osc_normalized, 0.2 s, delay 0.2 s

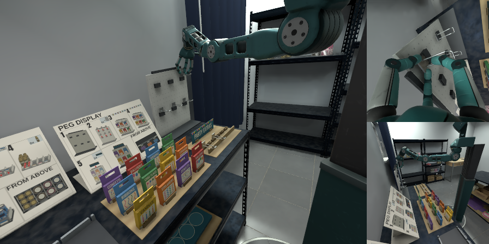R 796 58 364, 32 17 -93, -83 52 -19, 28, tips 0 -24 153, 15 9 151, -21 12 152. Base. Camera -236 462 462, 88 -31 -37, -37 -92 -11

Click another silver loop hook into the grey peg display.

[-0.002, -0.003, -0.028, 0.000, 0.000, 0.000, 0.83, 0.000, 0.000, 0.000, 0.000, 0.000, 0.000, 0.001, -0.007, -0.001, 0.000, 0.000, 0.000]
